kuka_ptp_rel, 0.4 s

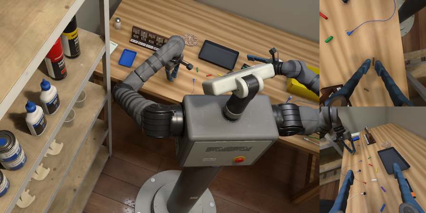R joints 9 81 -24 125 -86 37 -43, 474 -249 168, 47 69 -55, 82 -57 -2, 124. L joints 44 22 -49 99 104 -138 150, 503 98 32, -1 -7 -100, -68 73 -5, 15. Camera -526 396 1495, 50 -13 -86, -7 -99 11

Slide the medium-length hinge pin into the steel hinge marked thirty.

L: PTP_REL {A1 2.57, A2 0.55, A3 -3.88, A4 -0.88, A5 0.64, A6 1.86, A7 2.82}
